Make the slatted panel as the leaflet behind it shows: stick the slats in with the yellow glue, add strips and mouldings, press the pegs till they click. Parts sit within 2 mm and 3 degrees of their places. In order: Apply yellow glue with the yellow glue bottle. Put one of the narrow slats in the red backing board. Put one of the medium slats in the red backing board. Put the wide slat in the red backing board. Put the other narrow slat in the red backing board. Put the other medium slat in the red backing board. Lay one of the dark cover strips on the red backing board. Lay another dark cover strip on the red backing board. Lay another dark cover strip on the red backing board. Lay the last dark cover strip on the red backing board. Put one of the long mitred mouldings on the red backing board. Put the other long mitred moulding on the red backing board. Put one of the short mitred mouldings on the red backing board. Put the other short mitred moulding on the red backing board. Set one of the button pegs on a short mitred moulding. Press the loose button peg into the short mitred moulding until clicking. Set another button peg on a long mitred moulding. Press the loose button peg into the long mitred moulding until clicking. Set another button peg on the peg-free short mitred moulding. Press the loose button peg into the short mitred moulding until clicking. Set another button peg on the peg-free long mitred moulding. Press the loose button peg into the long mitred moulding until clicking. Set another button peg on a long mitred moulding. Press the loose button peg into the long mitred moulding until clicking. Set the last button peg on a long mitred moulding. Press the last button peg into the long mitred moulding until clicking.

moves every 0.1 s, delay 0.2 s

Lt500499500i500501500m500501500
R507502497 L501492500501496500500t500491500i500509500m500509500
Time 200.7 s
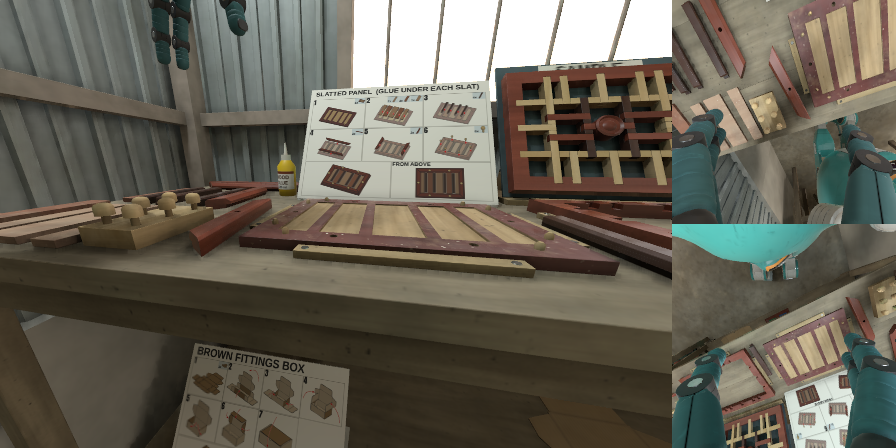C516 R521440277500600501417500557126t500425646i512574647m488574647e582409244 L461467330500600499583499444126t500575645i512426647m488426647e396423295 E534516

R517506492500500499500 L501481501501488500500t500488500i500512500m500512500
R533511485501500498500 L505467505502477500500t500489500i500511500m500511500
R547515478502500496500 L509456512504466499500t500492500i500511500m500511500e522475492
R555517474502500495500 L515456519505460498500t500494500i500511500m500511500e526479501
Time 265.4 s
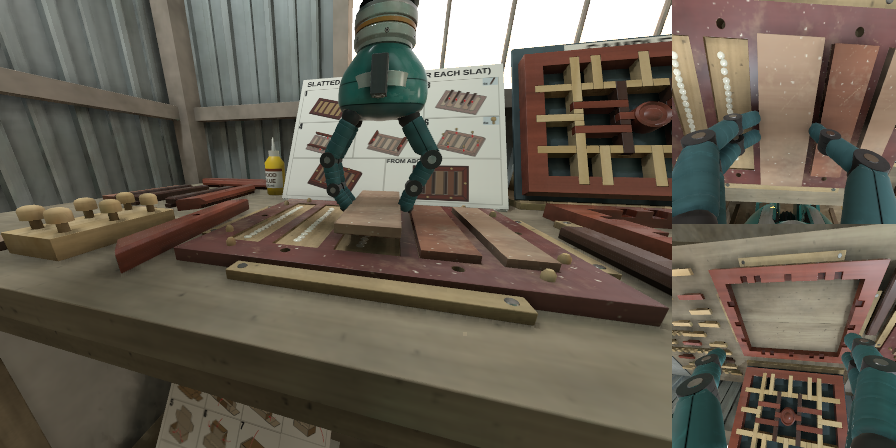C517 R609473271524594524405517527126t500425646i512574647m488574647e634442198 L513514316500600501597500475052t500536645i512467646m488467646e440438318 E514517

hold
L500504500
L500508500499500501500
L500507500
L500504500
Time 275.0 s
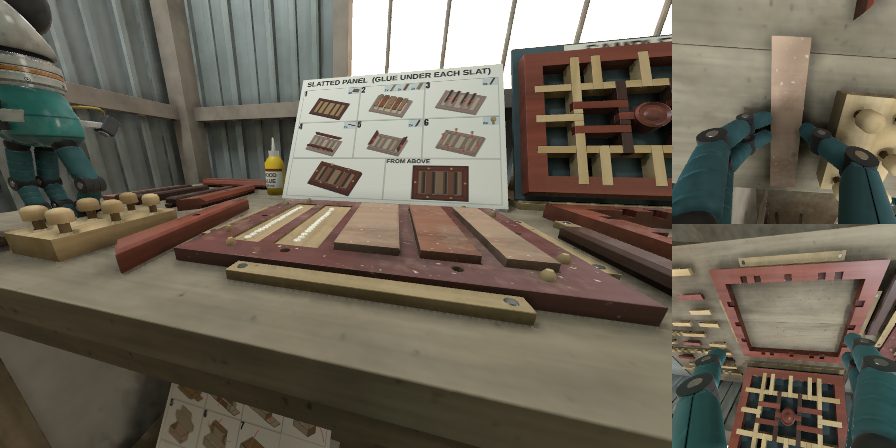C517 R609473271524594524405517527126t500425646i512574647m488574647e634442198 L414516323498600500597502476029t500525645i512479647m488479647e369448264 E514517

L547472524
L557490528501500500500
L563502524
L566506515501501500500e539489548
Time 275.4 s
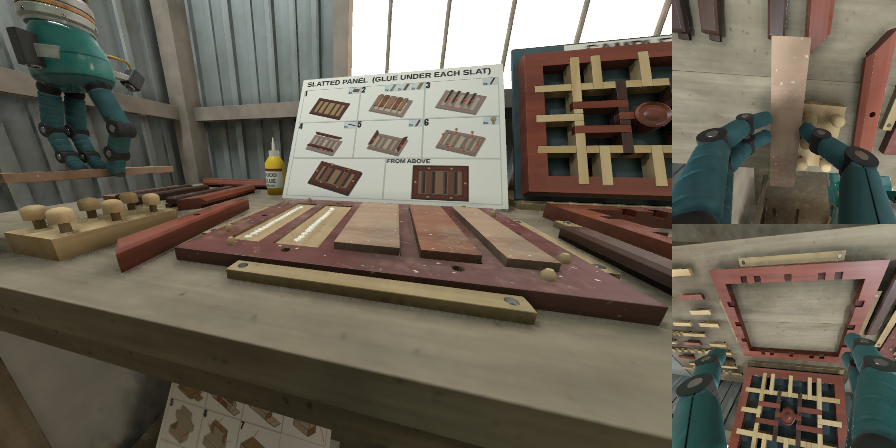C517 R609473271524594524405517527126t500425646i512574647m488574647e634442199 L430503331498600500597502476029t500525645i512479647m488479647e378444282 E514517

L567507501e540489541
L566506490e538491534
L562507480e537493529
L557508476e538495526
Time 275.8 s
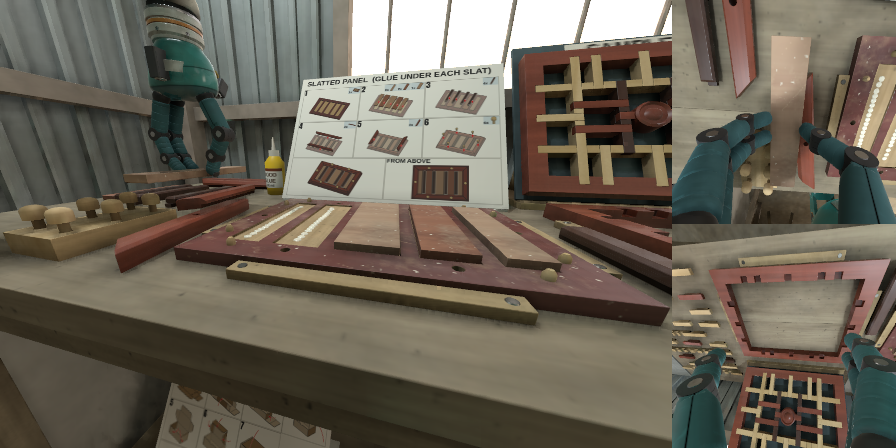C517 R609473271524594524405517527126t500425646i512574647m488574647e634442199 L458505335497600501597503475029t500525645i512479647m488479647e395439300 E514517

L546510479501501499500e533497520
L533512484e525499514
L518512491
L508511496
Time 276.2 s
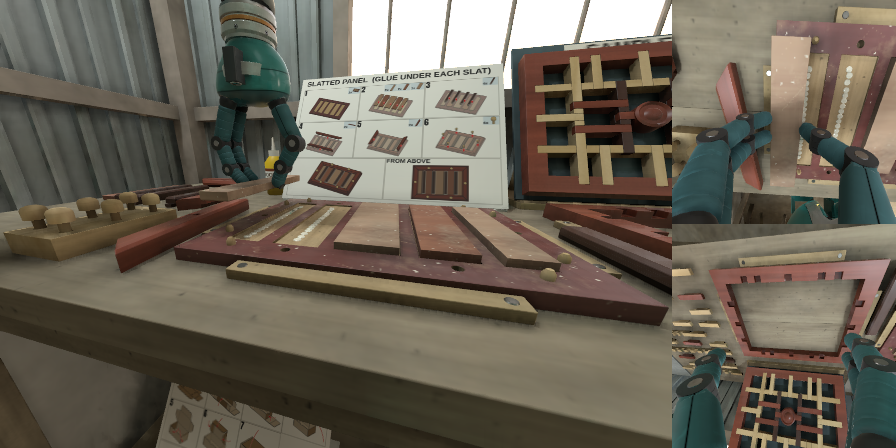C517 R609473271524594524405517527126t500425646i512574647m488574647e634442199 L480509325498600502597503474029t500525645i512479647m488479647e410438310 E514517

L503508499
L501504500
hold
hold
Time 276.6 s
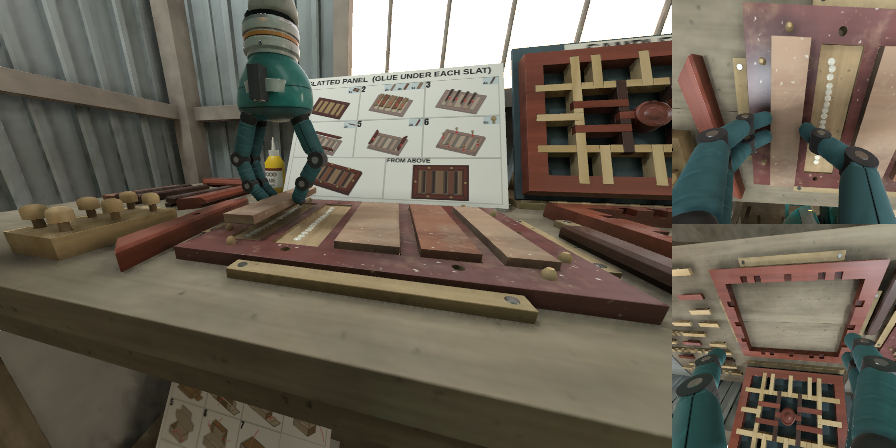C517 R609473271524594524405517527126t500425646i512574647m488574647e634442199 L484513324498600502597502474029t500525645i512479647m488479647e412439311 E514517

hold
L500504500499499501500
L500509500
L500508501
L500504500
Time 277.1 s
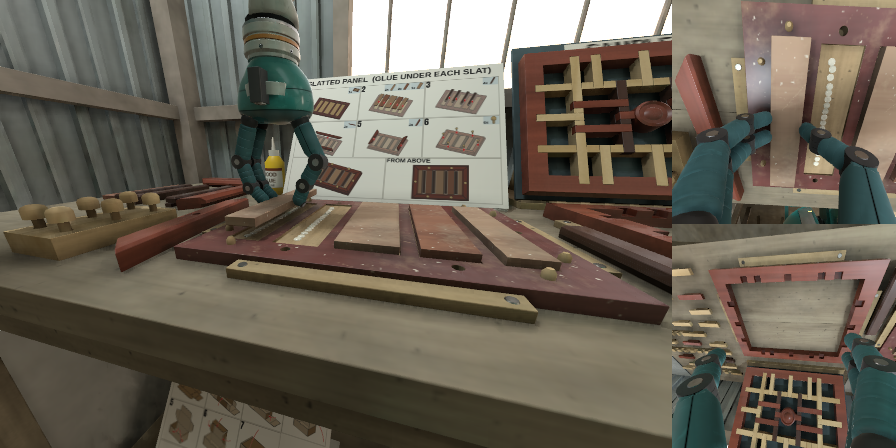C517 R609473271524594524405517527126t500425646i512574647m488574647e634442199 L484514324497600501597503475029t500525645i512479647m488479647e412440312 E514517

hold
hold
hold
hold
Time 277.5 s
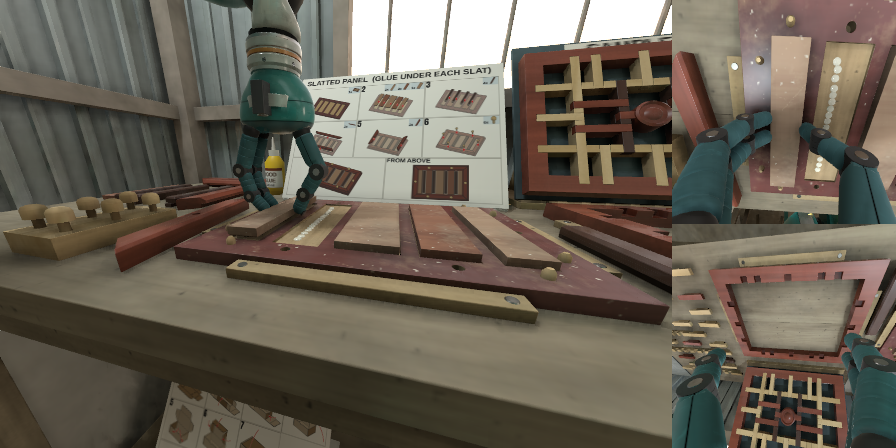C517 R609473271524594524405517527126t500425646i512574647m488574647e634442198 L484516324497600501597503475029t500525645i512479647m488479647e413440312 E514517

hold
hold
hold
L501501500
hold
L500501500
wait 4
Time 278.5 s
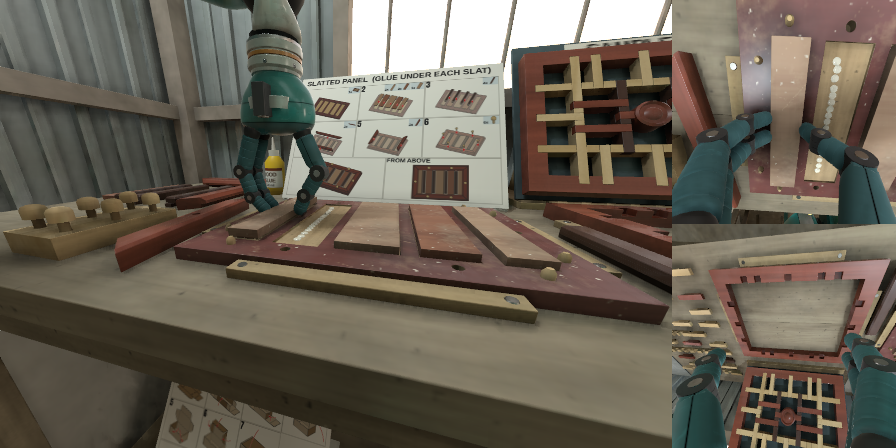C517 R609473271524594524405517527126t500425646i512574647m488574647e634442199 L484517324497600501597503475029t500525645i512479647m488479647e413441312 E514517

Lt500495499i500504499m500504499
Lt500499500i500501500m500501500
Lt500501500i500498500m500498500
Lt500502500i500497500m500497500
Lt500503500i500497500m500497500
Li500496500m500496500
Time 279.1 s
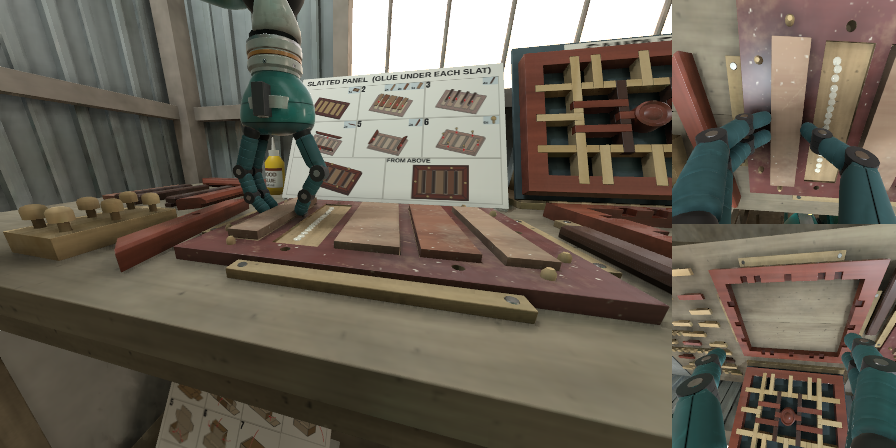C517 R609473271524594524405517527126t500425646i512574647m488574647e634442199 L484517324497600501597503475033t500527645i512477647m488477647e413441312 E514517

Lt500499500i500496500m500496500
Lt500499500
hold
hold
